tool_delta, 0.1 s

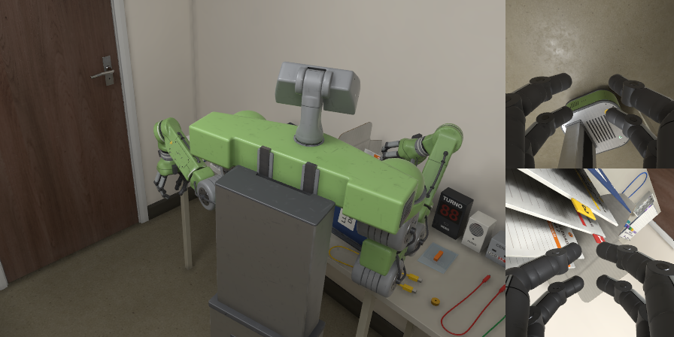R 467 879 1405, -42 67 61, -86 -50 -5, 13, tips 18 -15 146, 18 14 146, -18 14 147, -18 -14 146. L -266 1092 1493, 0 100 0, 86 0 51, 33, tips 18 25 147, 18 -25 147, -18 -25 147, -18 25 147. Base. Camera 1198, 1 55 83, 100 -2 0

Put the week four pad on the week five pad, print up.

R487458469498505482499t500501499i500500500m500500499r500500499 L500500500500500500501t500500500i500500500m500500500r500500500 B500500500
